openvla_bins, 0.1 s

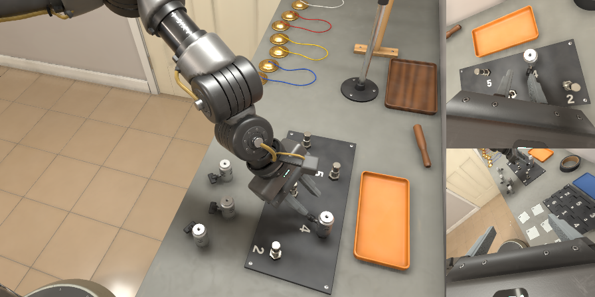R -214 294 302, 44 -13 89, 77 56 -30, 110. L 158 97 669, 61 58 54, -61 78 -15, 32. Camera 658, -9 -64 -77

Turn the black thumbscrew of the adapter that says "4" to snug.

128 128 128 128 128 128 255 129 128 128 123 124 131 74
